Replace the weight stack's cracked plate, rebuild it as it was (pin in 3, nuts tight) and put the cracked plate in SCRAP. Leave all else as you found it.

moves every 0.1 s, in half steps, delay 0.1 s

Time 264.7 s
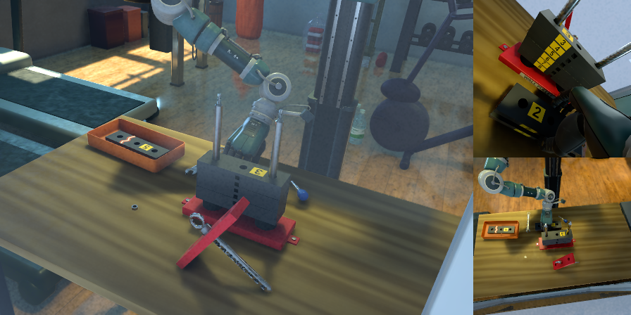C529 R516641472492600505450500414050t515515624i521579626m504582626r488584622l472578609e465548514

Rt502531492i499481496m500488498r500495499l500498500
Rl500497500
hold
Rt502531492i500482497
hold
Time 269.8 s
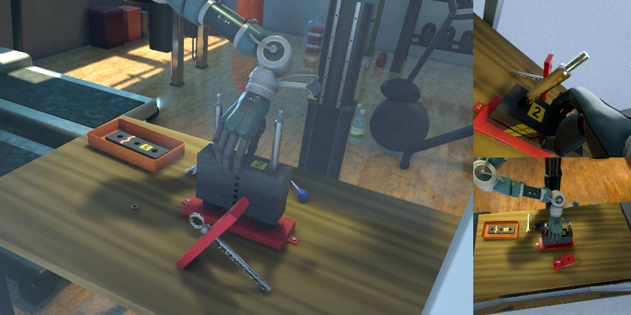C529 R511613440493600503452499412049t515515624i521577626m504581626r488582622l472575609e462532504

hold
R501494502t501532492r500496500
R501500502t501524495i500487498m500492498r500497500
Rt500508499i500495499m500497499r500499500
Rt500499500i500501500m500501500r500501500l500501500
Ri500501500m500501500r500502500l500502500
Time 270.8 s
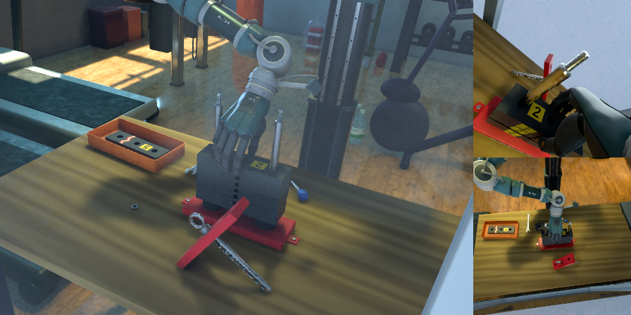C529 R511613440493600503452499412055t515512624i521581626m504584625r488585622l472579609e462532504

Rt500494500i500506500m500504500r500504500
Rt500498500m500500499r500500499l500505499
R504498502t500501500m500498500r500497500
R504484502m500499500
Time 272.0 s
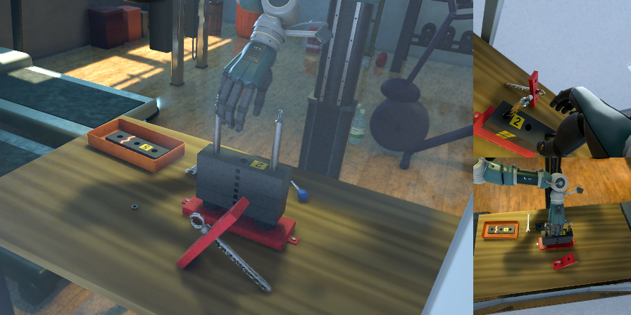C529 R511586440493600503452499412066t515506624i521587626m504587625r488588622l473586610e458519504

R523488518
R540506537
R552520552501502502500e514520482
R556538571
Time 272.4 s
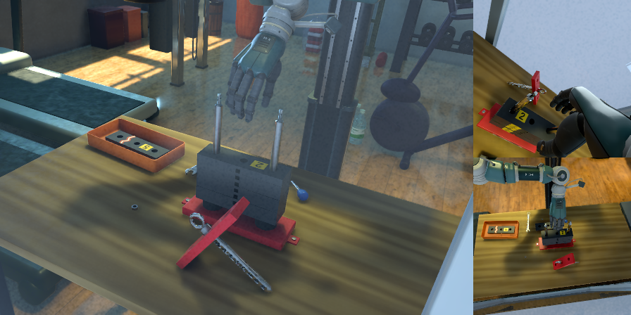C529 R517584445493600503451499413066t515506624i521587626m504587625r488588622l473586610e459519503

R553554580501502502500
R536572584503502501500
R513584577503502501500e505554523
R489598561503502501500e495544536
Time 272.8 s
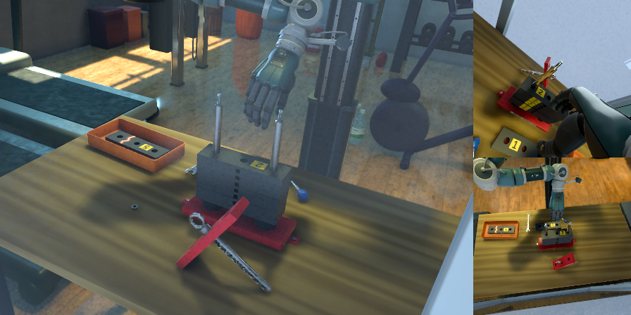C529 R526597462493600504450500413066t515506624i521587626m504587625r488588622l473586610e463529502

R472608546e490538544
R464614530502502499500e492534543
R466612517e498532534
R472600508e506532525
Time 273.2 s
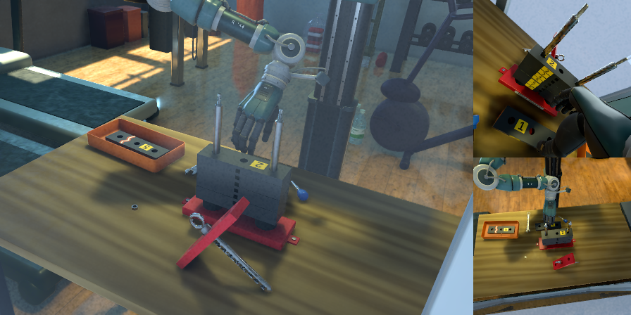C529 R519620471493600505449501414066t515506624i521587626m504587625r488588622l473586610e462538510

R483584503e510530512
R491560501
R496538500
R500518500
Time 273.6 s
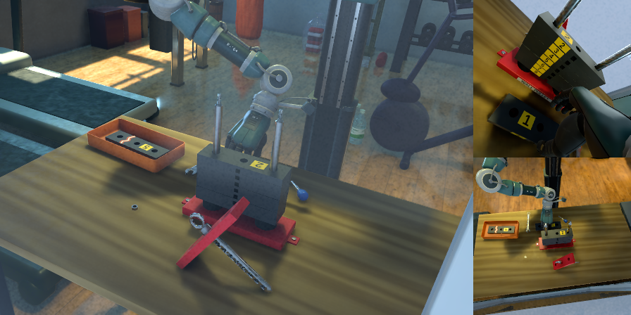C529 R516637471493600506449501414066t515506624i521587626m504587625r488588622l473586610e464545513

hold
hold
hold
R506504506499500503500
R508512509
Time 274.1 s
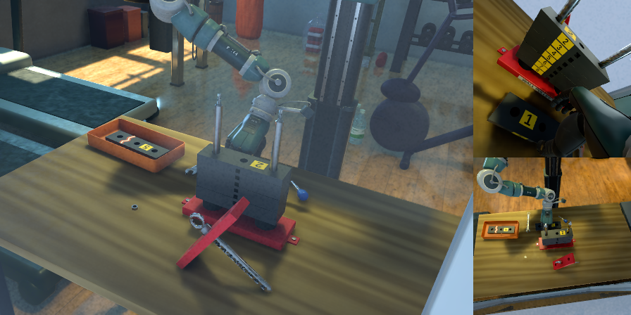C529 R516638472492600505449501414066t515506624i521587626m504587625r488588622l473586610e464547513

R508520509
R503524505500498500500
R502522503
R501518502e505504497
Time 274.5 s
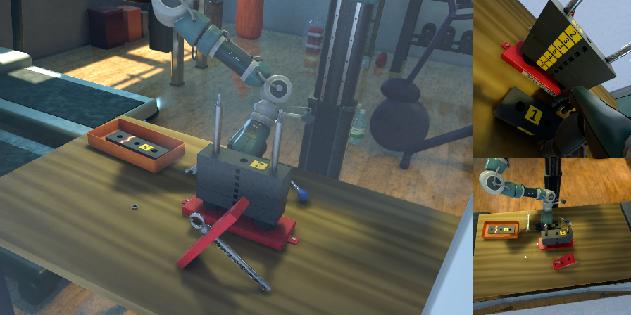C529 R516643473492600505450501413066t515506624i521587626m504587625r488588622l473586610e466549513

R503510501
hold
hold
hold
R503500505
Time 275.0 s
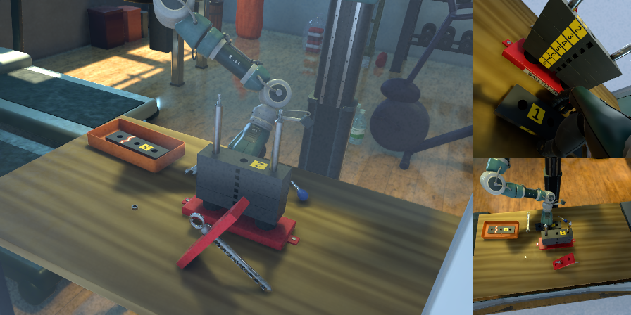C529 R516644473492600505450501413066t515506624i521587626m504587625r488588622l473586610e467550513

R504500507500502500500
R504500507
hold
hold
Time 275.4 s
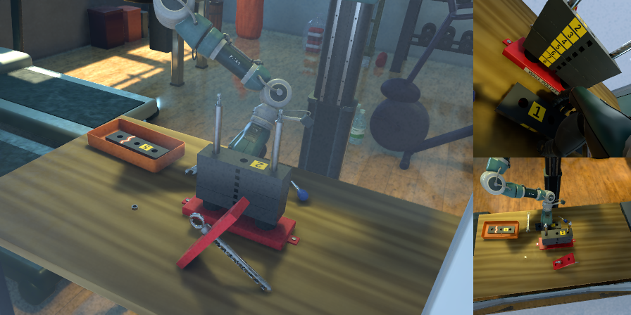C529 R517645474492600505449501414066t515506624i521587626m504587625r488588622l473586610e467550513

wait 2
Rt500503500i500499500m500497500r500498500l500502499
Rt500505500i500496500m500495500r500495500l500500499
Rm500495500l499500499
Rt500505500i500496500m500495500r500495500l499501499
Rt500504500i500496500m501500500r500501500l499503498
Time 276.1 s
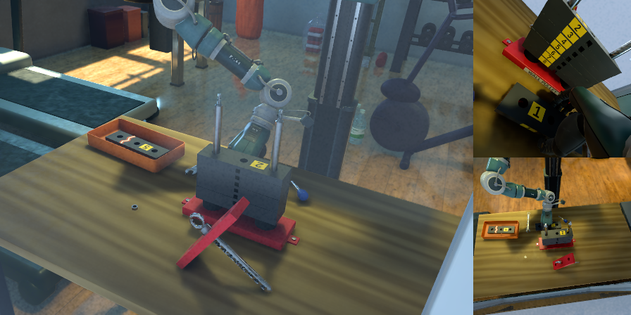C529 R517645474492600505449501414058t515510624i521584626m504583625r488584622l473583611e467550513

Rt500504500i500496500m500501500r500501500l499503498
Rt500504500i500496500l499508498
Rt500504500i500495500
Rt500505500i500497500m500498500
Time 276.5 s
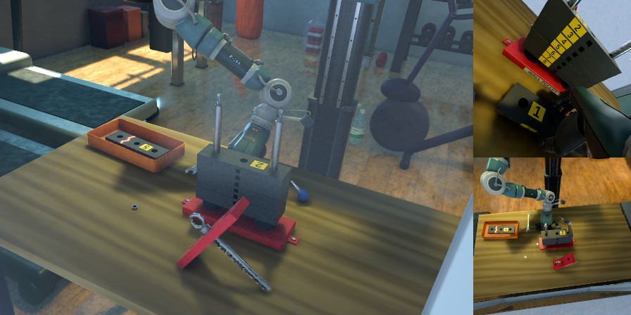C529 R517645474492600505449501414053t515514625i521581626m504584625r488585622l473586610e467550513

Rt501517497i500491498m500494499r500498500
Rt502528493i500485497m500491498r500496500l500499500
Rt502530492i500483497m500491498
Rt502531492i500482497m500489498r500495499
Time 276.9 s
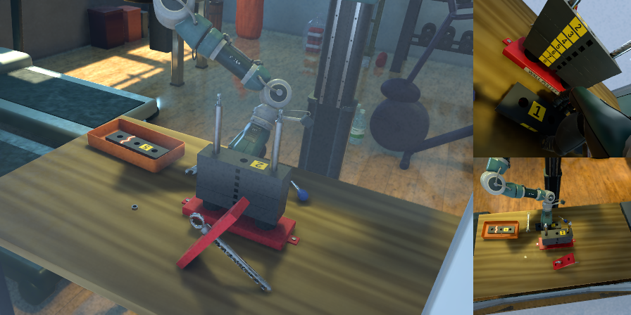C529 R517645474492600505449501414049t515517624i521579625m504583625r488584622l472589609e467550513

Rt502530492l500498500
hold
hold
Rl500499500
hold
R502494499
Rl500499500
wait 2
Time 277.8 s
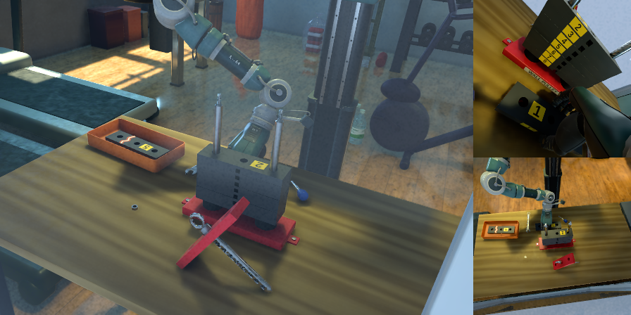C529 R517645474492600505449501414048t516517624i521579625m504582625r488584621l473585609e467550513

R503484501
R503472501
R505454497i499482497l500499500
R511440495e486470492
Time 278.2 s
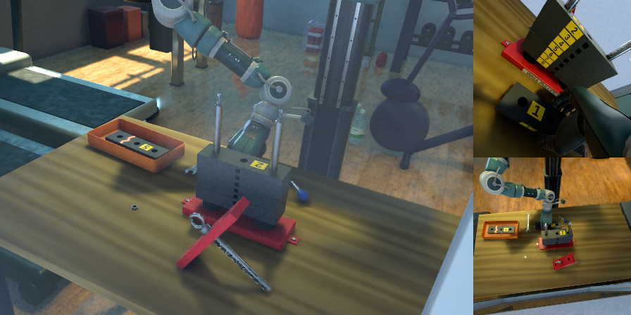C529 R516642474492600506449501414049t517517624i521579625m504582625r488583621l473585609e466549514

R516412488e484462486
R519394481e483456485
R517388478e483454485
R514390477t499531492r500496500l500499500e487450480
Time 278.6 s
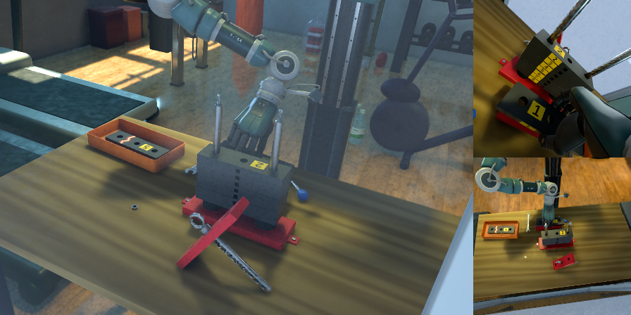C529 R519624471492600505449501414049t517517624i520579625m504582625r488583621l473584609e463543511

R513388475e487448480
R511388472e488448481
R507390470e489446483
R503392467e489440483
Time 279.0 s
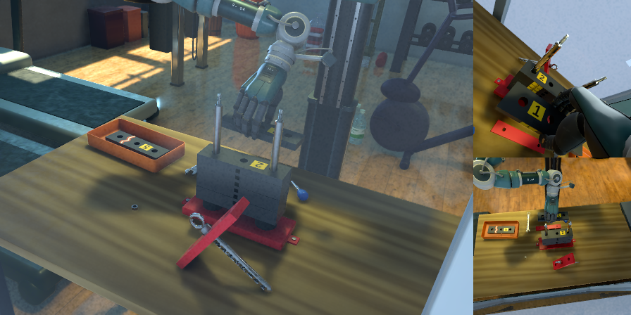C529 R521602465492600506449501414049t516517624i520579625m504582625r487583621l473583609e461533507

R499392465e489436486
R495394463e489436490
R488400455e488436496
R483408450e488440500
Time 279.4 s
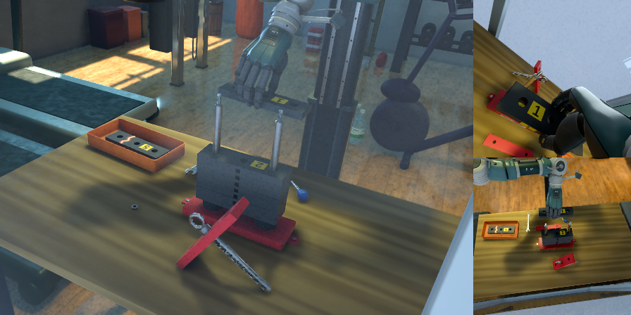C529 R519581457492600506449501414049t516517625i520579625m504582625r487583621l473583609e459520504

R478426446t498531492r501496500l500499500e490452504
R476450447e491470508
R476480451e496486505
R480506456e498496501
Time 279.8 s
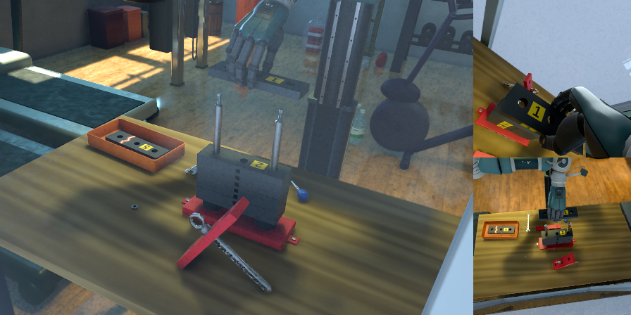C529 R514569445492600506449501414049t514517624i520578625m504582625r488584622l473582609e457511504

R489520471498498501500e502506499
R499518487e499512503
R503510498e499508503
Re498502504
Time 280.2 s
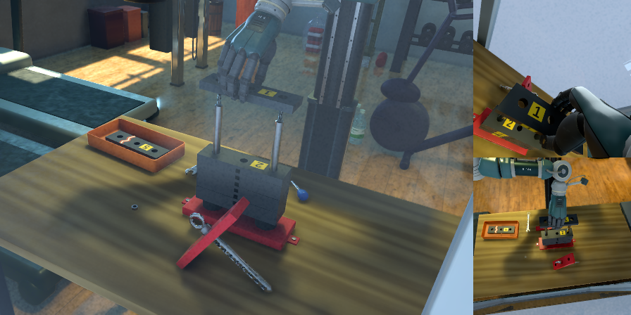C529 R511574440492600506450501414049t514516624i521578625m504582625r488584622l473582609e458512503

Rt501531491i500483497l500499500
hold
hold
hold
